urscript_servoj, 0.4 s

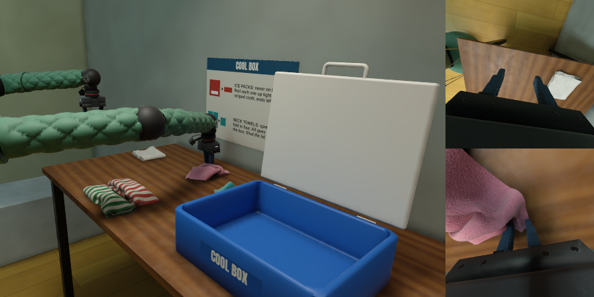R joints 95 29 -109 54 -79 76 -149, 1053 -311 15, 7 0 -100, 14 99 1, 24. L joints 100 45 -89 105 98 -96 -40, 759 190 192, 0 0 -100, 98 -17 0, 61. Torso joints 531. Camera -76 -1317 525, 74 61 -27, 64 -77 3
servoj([1.6629, 0.4998, -1.8986, 0.9380, -1.3702, 1.3199, -2.5925]) # right
rq_move(200) # right
servoj([1.7401, 0.7931, -1.5488, 1.8367, 1.7169, -1.6729, -0.6942]) # left
rq_move(115) # left
set_torso([0.531])

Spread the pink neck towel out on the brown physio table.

servoj([1.6597, 0.5051, -1.8994, 0.9376, -1.3715, 1.3196, -2.5982]) # right
rq_move(224) # right
